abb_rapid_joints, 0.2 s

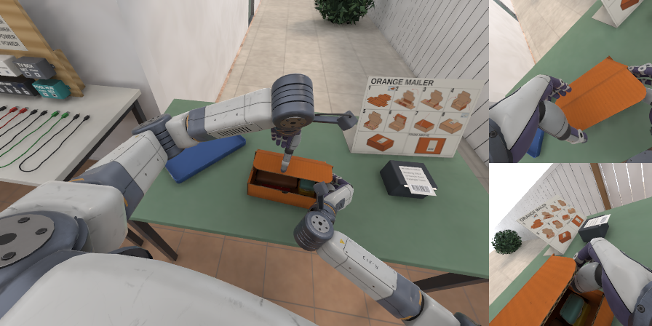R joints 32 25 -72 111 -38 -91 156, 553 -65 909, 85 37 -37, 43 -90 9, 0, tips 15 38 124, 19 52 126, 4 51 125, -12 49 121, -27 49 109. L joints 65 26 -60 117 45 -113 78, 494 70 1008, -15 -2 -99, -98 -16 15, 86, tips 15 4 125, 21 -98 126, 4 -98 126, -13 -98 122, -27 -97 106. Torso joints 704. Base. Head 24 51. Camera 120 30 1410, 58 25 -77, 40 -92 0
T_ROB_R: MoveAbsJ [31.5,25.0,-72.3,111.4,-38.4,-90.7,155.7], vmax, fine, tool0;
T_ROB_R: g_MoveTo 0.0;
T_ROB_R: Set_thumb [14.6,38.2,123.9];
T_ROB_R: Set_index [18.5,52.1,125.9];
T_ROB_R: Set_middle [4.5,51.1,124.6];
T_ROB_R: Set_ring [-12.1,49.1,120.5];
T_ROB_R: Set_little [-27.3,48.8,109.0];
T_ROB_L: MoveAbsJ [64.8,25.7,-59.6,116.7,45.5,-113.4,77.7], vmax, fine, tool0;
T_ROB_L: g_MoveTo 86.3;
T_ROB_L: Set_thumb [14.8,3.6,124.6];
T_ROB_L: Set_index [20.8,-97.8,125.9];
T_ROB_L: Set_middle [3.8,-97.7,126.0];
T_ROB_L: Set_ring [-12.7,-98.3,121.5];
T_ROB_L: Set_little [-27.2,-96.7,106.2];
Set_torso [703.7];
Set_base [0.0,0.0,0.0];
Set_head [23.6,50.6];

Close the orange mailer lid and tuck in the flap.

T_ROB_R: MoveAbsJ [31.6,24.9,-72.2,111.3,-37.8,-90.7,155.2], vmax, fine, tool0;
T_ROB_R: g_MoveTo 0.5;
T_ROB_R: Set_thumb [14.7,56.1,116.7];
T_ROB_R: Set_index [19.6,34.1,118.2];
T_ROB_R: Set_middle [4.6,49.5,123.4];
T_ROB_R: Set_ring [-12.1,49.0,120.5];
T_ROB_R: Set_little [-27.3,48.7,109.0];
T_ROB_L: MoveAbsJ [67.6,24.3,-65.9,114.1,46.1,-109.1,81.8], vmax, fine, tool0;
T_ROB_L: g_MoveTo 86.1;
T_ROB_L: Set_thumb [14.8,3.6,124.7];
T_ROB_L: Set_index [20.8,-97.7,125.9];
T_ROB_L: Set_middle [3.8,-97.9,126.0];
T_ROB_L: Set_ring [-12.7,-98.5,121.5];
T_ROB_L: Set_little [-27.5,-98.1,106.0];
Set_torso [702.8];
Set_base [0.1,-0.2,0.0];
